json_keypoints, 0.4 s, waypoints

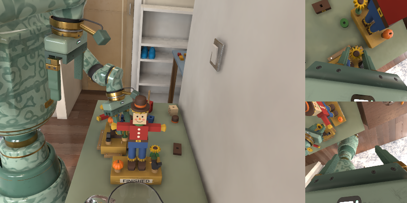R 361 -243 394, -9 0 -100, 0 -100 0, 110. L 451 -14 116, 30 -21 -93, -55 -83 1, 38. Base. Camera 604 -717 635, -7 88 -48, 99 12 8
{"right": {"points": [371.7, -243.5, 514.0, 361.0, -178.2, 394.6, 361.1, -308.2, 394.2]}, "left": {"points": [415.0, 11.3, 227.5, 434.9, -37.6, 116.0, 466.7, 10.5, 115.4]}, "base": [0.0, 0.0, 0.000]}

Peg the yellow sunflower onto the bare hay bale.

{"right": {"points": [371.5, -243.0, 513.4, 361.7, -177.7, 393.9, 361.8, -307.7, 393.7]}, "left": {"points": [404.8, 13.9, 213.6, 426.0, -32.6, 101.9, 454.9, 11.0, 101.5]}, "base": [0.1, 0.3, 0.000]}
